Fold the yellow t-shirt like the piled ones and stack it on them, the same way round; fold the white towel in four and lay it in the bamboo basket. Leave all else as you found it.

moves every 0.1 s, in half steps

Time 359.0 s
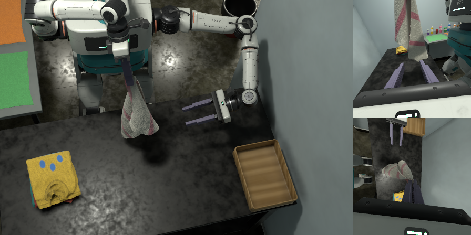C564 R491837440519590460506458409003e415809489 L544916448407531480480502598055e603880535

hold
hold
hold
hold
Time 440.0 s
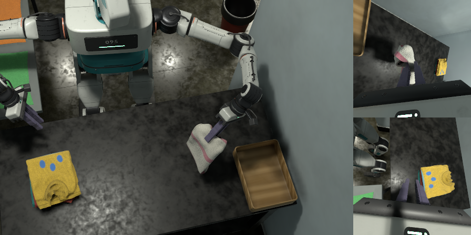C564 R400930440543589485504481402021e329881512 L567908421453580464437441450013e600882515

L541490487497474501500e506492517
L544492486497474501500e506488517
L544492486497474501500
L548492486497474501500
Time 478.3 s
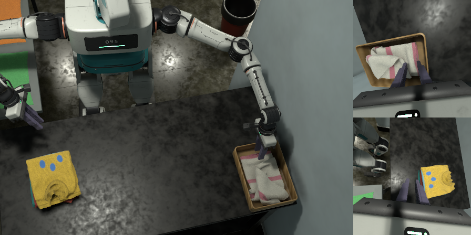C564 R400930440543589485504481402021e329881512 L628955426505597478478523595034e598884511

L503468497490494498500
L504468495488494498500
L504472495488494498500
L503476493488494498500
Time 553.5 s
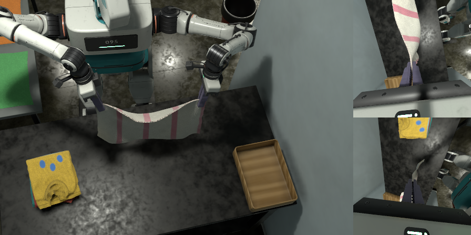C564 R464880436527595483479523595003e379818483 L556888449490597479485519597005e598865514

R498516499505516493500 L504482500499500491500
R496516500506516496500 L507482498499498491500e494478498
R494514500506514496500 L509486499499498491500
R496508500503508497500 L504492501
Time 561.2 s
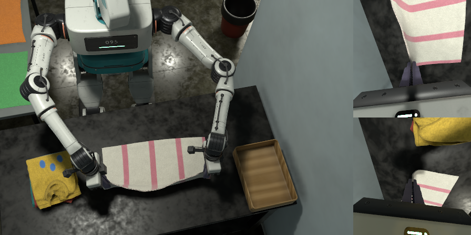C564 R469947384528596493487511599003e407864447 L568947398499599486487514598005e578881482

hold
hold
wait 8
Re493512497
Re485526494
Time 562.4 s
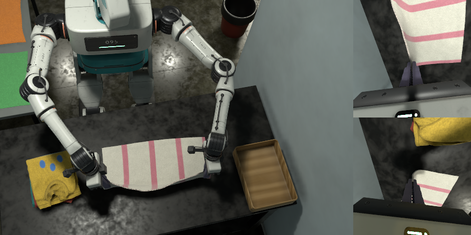C564 R469947384528596493487511599003e406864447 L568947398499599486487514598005e578880482

Re483534494
Re485536494
Re486534497
Re488536498
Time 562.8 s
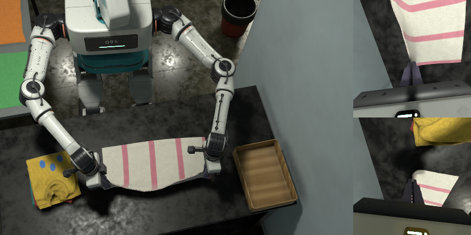C564 R469947384528596493487511599003e402872446 L568947398499599486487514598005e578880482

Re493540497
Re498538499
Re500538500
Re501544503
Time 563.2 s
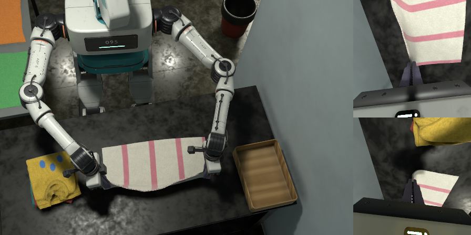C564 R469947384528596493487511599003e401877446 L568947398499599486487514598005e578880482

Re499564504
Re505554504
Re509538503
Re514536503
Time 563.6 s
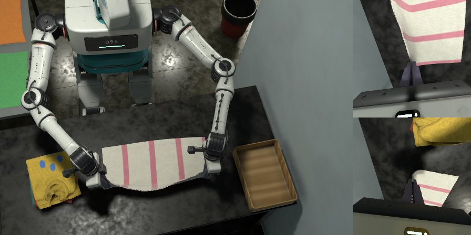C564 R469947384528596493487511599003e402889446 L568947398499599486487514598005e578880482

Re518538504
Re517536506
Re521536508
R501498503e516530508 L501496503498500499500
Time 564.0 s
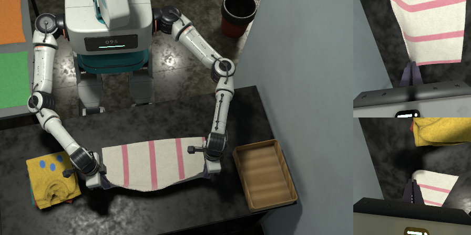C564 R469947384528596493487511599003e406897448 L568947398499599486487514598005e578880482

R499492508498500499500e498520506 L501490509494500498500
R498484516496500499500 L503486516493500497500
R496484522496500500500 L501484520492500499500
R500484523494500500500 L501484522492498499500
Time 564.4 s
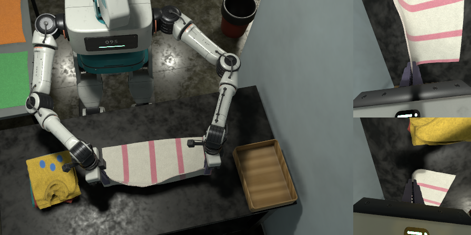C564 R469944388529595490487514598003e403901449 L569944401501598480487520597005e584879487

R499488525494500500500 L501488526490498498500
R498490527493500502500 L500490528487500500500
R500494530491500501500 L501492530487500500500
R499496532491500501500 L500496534489500500500
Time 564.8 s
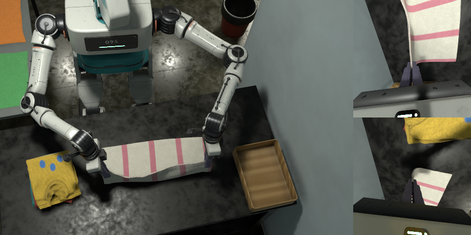C564 R469942394528595484487521597003e397905451 L569942408502596471486529595005e591879497

R498496533491500501500 L499496536488500498500
R498498535491500501500 L501496537488500498500
R499498536489500500500 L501498537487500500500e525494552
R499500536489500502500 L501500539487498500500
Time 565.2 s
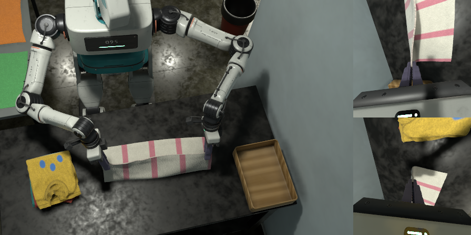C564 R469942401528593477487527595003e391909453 L569942415503593463487537592005e597879509

R497500537490500503500 L499502538485498499500
R499504538491500501500 L499506538485500499500
R498510535491500501500 L501510539488500498500
R498516535491500501500 L499514536488500498500
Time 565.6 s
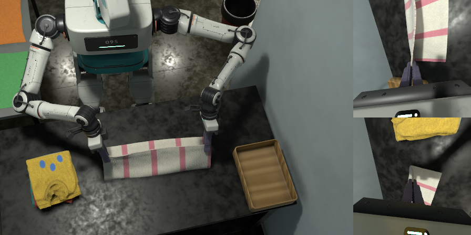C564 R468943410526591469487535593003e387912456 L569943424505587452487549586005e601880521

R498518533491500501500 L498520535487500500500
R499520532491502501500 L500520534487500500500
R500520530491502501500 L500520530490500498500
R497520525491500501500 L499520525490500498500
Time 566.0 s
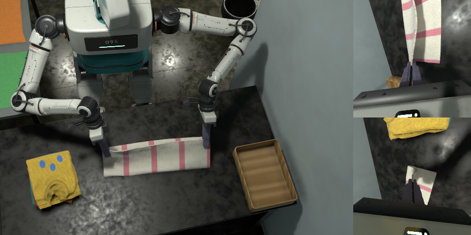C564 R468947417525589463488541590003e384917459 L569947431506583444487556582005e603881532

R498522523491500501500 L500522523490498498500
R499522521491500501500 L500524523490498498500
R499524519493500502500 L499524521490500498500
R498526516493500502500 L499524519492500499500
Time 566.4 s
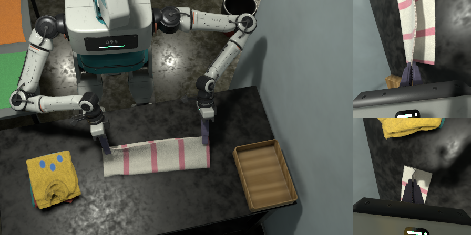C564 R467953422524587457488546588003e382920462 L568953436507578438487563577005e603881539

R499526515 L499524515494500500500
R500524513496502500500 L500524513494500500500
R498522512494502500500e496520518 L500524513494500498500
R498518510e497520518 L499518508494500498500
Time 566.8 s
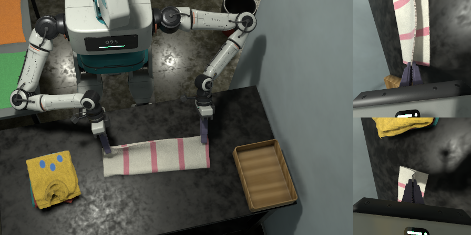C564 R467957424524586454488549586003e381924466 L568957439508575434488566574005e603882541

Re500512511
L500502500
hold
hold
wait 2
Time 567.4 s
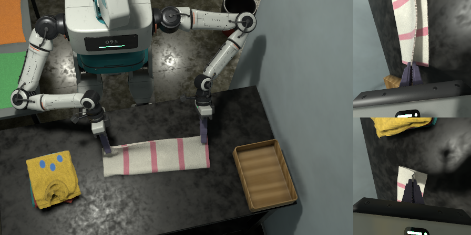C564 R467958425524585454488550586003e381925467 L568959439508574434488567573005e603882542

R499512504496500500500 L500512506497500501500
R497524507493500502500 L500524513496500500500
R497528509 L502526511496500500500
R499524508497500501510 L500524506496500499508
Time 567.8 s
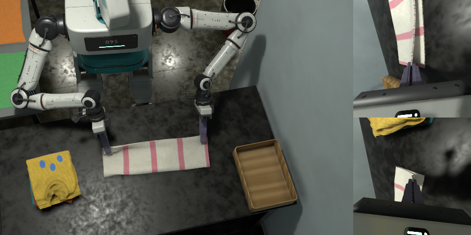C564 R466963426523584451488552584003e380927469 L568963441508572431488569571005e603882542

R500516504 L500518506498500499500
R499510502500500500517 L499508504500500500516
R499506504500500500500 L500502504500500500500
R499500508 L498500506
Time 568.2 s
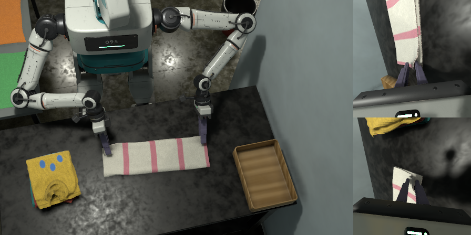C564 R467965427523584451488553584020e379928470 L568965442508572431488569571021e603882542

R497496514 L497498514
R497496518 L497496518
R498500523 L498498523
R497500526 L496500528
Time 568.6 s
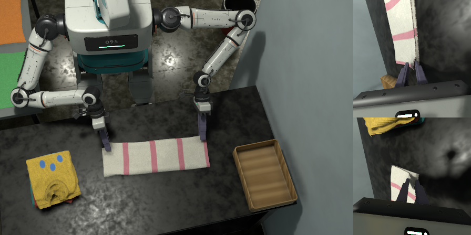C564 R466965432523584451488553584020e379929471 L568964447508572431488569571021e603881545

R495498530 L495500530
R495496530 L495496530
R496490528502500501500e499498497 L496488528504500501500
R497480526506500500500 L497480526508500501500
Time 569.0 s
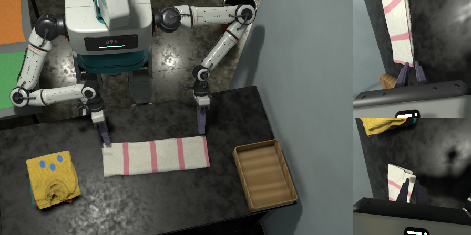C564 R465963438523584451488553584020e378930472 L567963453508573432487569572021e603879551

R496462522511498500500 L499464521515500501500
R498452516515498499500 L498454516518500503500
R498470510511498500500 L497468509514502503500
R501490503
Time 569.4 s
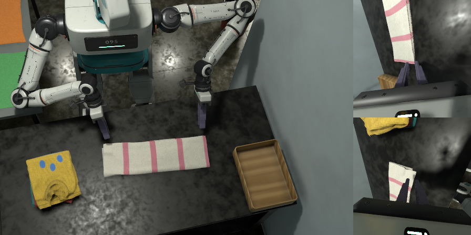C564 R464955442524588459487545588020e380928469 L566955456506580440487560579021e602876555

hold
hold
R485490501500494500500 L491490497501488503504
R470480501500490500500 L481480493504476506507
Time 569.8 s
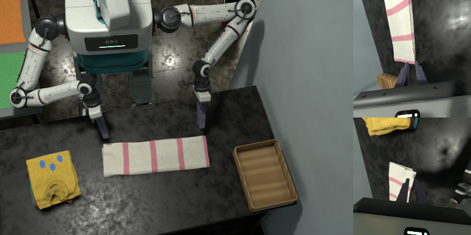C564 R462954442525588459484545588020e378927469 L565954456508581441481559578021e602877554

R460474500498488499500 L474478488506474507500
R455470500498486499500 L471478487506474507509
R449470500497486501500 L466480487506474507500
R443470498497486501500 L461482485506474507503
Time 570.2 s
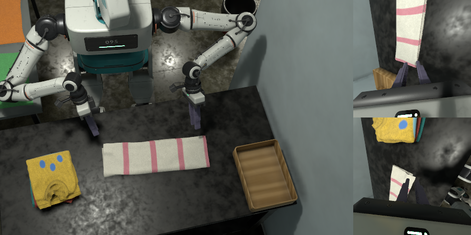C564 R453948442529587460476547585020e366921472 L559950453514583447465555576030e603881540

R439470499497486501500e422452533 L457484484508474507500e493514404
R435470497497486501500 L453484483508474507503
R431472496497486501500 L451484482506474507500
R429476495499486502500 L449488481506474507503
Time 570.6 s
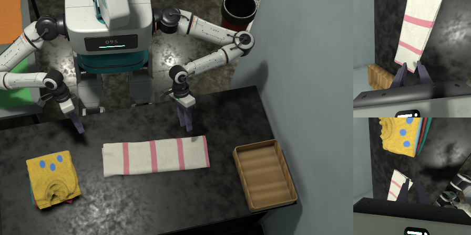C564 R437941441533587462466548581020e348910482 L547946449520587456445548569039e600884518

R429476495499486502500 L446490480506474507500
R427478494498486499500 L442490478505476508500
R427480494498486499500 L442492478505476508500
R430480493497486501500 L440494478506474507505
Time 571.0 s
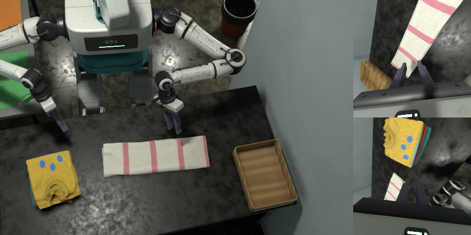C564 R423936440536586465458549576020e334891499 L536944445522590463432542560039e591887497

R434480493497486501500 L438496477506474507500e440500420
R436482493497486501500 L437496479505476508503e440484431
R441484493497488501500 L437498479505476508500e443474440
R445486494e502432548 L436500476505474508503e441474442
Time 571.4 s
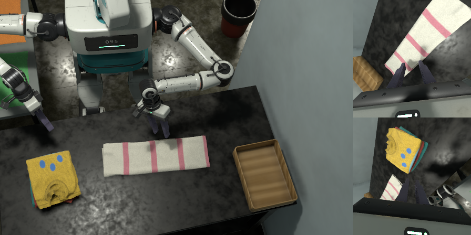C564 R407932438539586467450550570020e330868514 L520943440524593473418534545050e578884481

R449490494500496500500 L434502476505474508500e442474451
R459492495 L436502478505476508500e439480456
R475494497 L436502476505476508500e440490461
Re500498506 L436506476505474508505
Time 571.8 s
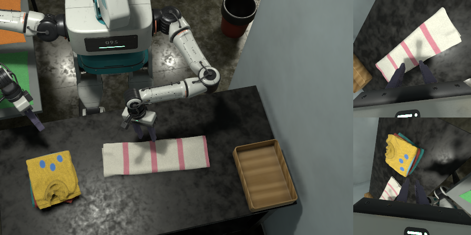C564 R400931438540586467449550570020e331862520 L506944435523596483408527529055e564880471

L436506476505474508500
L437508479505476508500
L439512480505476508500
L440510478505476508500
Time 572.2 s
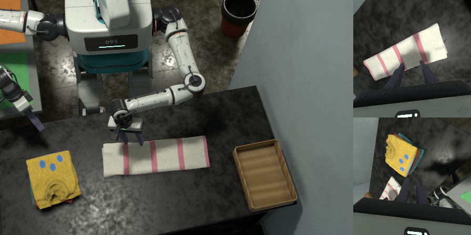C564 R400930438539586468449550570020e331861520 L492946430520598492403521512055e550882465

L441512480505476508500
L445516482505474508503
L447518482504474508500
L449518481504476508500
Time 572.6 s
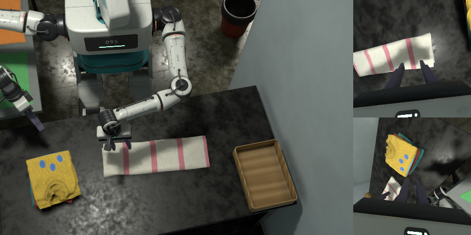C564 R400930438539586468449550570020e331861520 L480949426515599500401515493055e537885462

L453518483502484505500
L457520484501490503500
L463522484
L467524486499500502500
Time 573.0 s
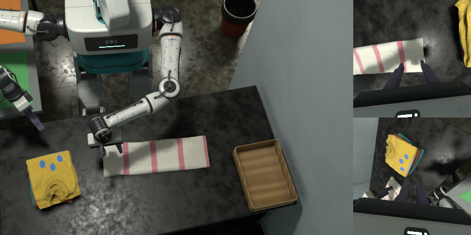C564 R400930438539586468449550570020e331861520 L472953423514599503402514486058e526887462

L471526487
L478524490
L489514494
hold
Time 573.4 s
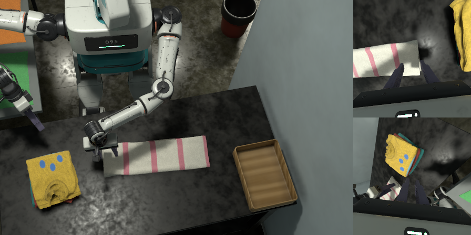C564 R400930438539586468449550570020e331861520 L467958420513599502402513487058e520889462

L500500500
hold
L498502499
L494514498499500504500
L493528497497500507500
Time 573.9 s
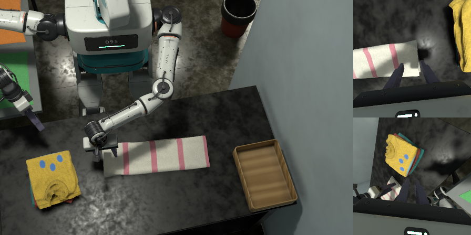C564 R400930438539586468449550570020e331861520 L466960420511599502402511487058e520890462

L495534496
L499534497
L500530500
L500524500
